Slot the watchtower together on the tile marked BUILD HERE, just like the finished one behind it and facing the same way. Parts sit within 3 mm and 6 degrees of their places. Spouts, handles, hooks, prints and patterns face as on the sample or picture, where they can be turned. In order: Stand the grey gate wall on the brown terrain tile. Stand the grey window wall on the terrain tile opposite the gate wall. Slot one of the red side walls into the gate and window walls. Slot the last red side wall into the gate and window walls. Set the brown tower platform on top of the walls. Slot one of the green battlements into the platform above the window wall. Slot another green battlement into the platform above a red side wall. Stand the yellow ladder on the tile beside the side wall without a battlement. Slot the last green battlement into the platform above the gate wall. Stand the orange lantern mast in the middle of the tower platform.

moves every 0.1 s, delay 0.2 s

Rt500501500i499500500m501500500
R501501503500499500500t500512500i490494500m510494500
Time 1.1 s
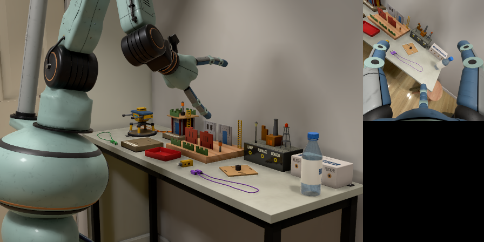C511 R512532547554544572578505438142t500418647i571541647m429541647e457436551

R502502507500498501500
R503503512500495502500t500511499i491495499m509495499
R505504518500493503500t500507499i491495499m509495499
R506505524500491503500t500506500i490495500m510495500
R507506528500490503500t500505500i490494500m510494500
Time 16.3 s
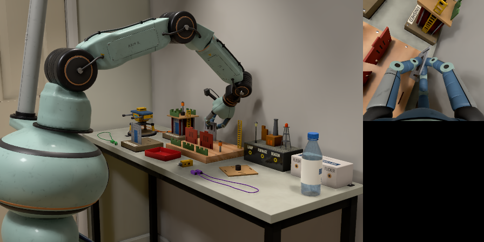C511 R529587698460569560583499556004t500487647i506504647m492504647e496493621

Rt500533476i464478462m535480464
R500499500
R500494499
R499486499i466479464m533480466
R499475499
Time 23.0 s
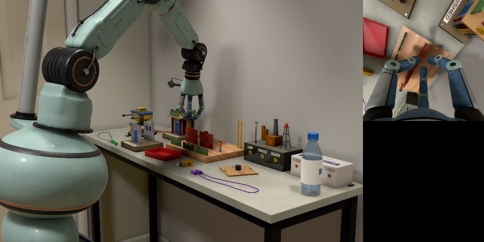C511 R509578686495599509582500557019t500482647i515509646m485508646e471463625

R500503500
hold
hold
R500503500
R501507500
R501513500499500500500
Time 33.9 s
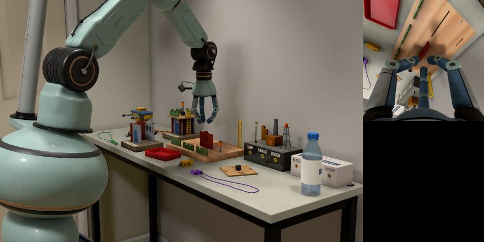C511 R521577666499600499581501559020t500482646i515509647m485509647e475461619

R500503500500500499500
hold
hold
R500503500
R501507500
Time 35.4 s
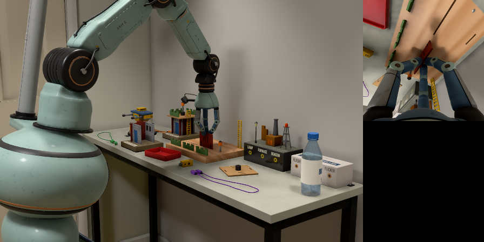C511 R522587666500600499582500557005t500489648i508505647m492505648e478466621

Rt500530479i468481468m532481468
Rt500532476i465479463m535479462
R500499500t500531477i466479464m534479463
R500493500t500530478m534479464
R500485500
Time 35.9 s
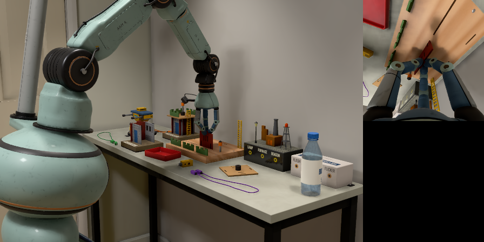C511 R522588666500600499582500557000t500491645i505504645m495504645e478466621

R499473500500499500500
R497462501500498500500
R490460504500492500500
R482464506500486500500
R478477508499483501500
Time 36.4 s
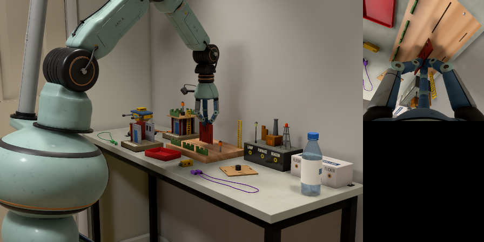C511 R521574666500600500580500560000t500491645i505504645m495504645e472457617

R476489509499482501500
R476496509500482500500
R476496509500481500500
R476496509500481500500
R475497510500481501500
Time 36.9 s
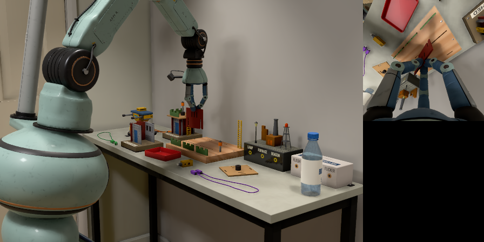C511 R509565671500600499557500582000t500491645i505504645m495504645e465452616

R476496510500481501500
R476496509500481500500
R476497508500482500500
R475497509500482501500
R476496509500481501500
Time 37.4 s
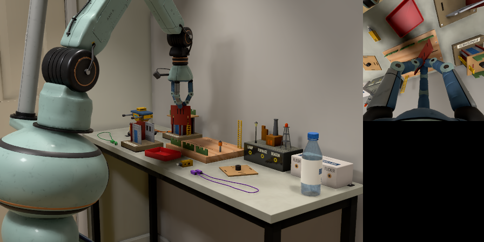C511 R496563676500600499524501597000t500491645i505504645m495504645e459449617

R476496509500481500500
R476496509500482500500
R475496510500481500500
R475497509500481500500
R476497509500481501500
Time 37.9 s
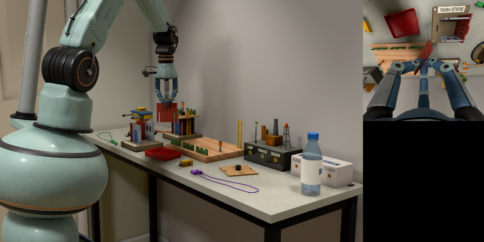C511 R482561681500600499488501599000t500491645i505504645m495504645e454447618

R476496509500481501500
R476496509501482500500
R476497508501482500500
R480499507500484500500
R487506505500490500500
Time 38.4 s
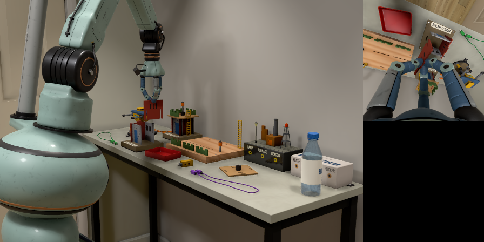C511 R469559686500600500454500589000t500491645i505504645m495504645e449446619

R494511503500496501500
R498508501
R500503500500500500500
hold
hold
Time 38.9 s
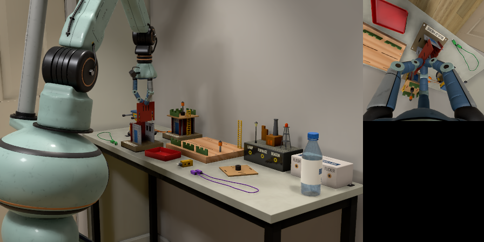C511 R464562688499600500443500582000t500491645i505504645m495504645e448447621

R500502500
R500504499500500499500
R500505499
R500504500
R500504500
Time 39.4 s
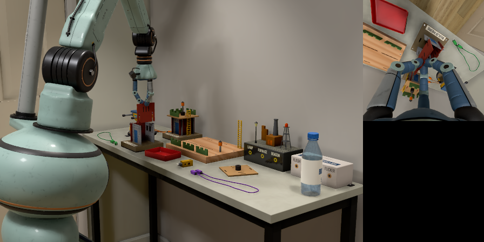C511 R464564687500600499443501582000t500491645i505504645m495504645e448447622

R500504500
R500505500
R500506500
R500508500
R500512500
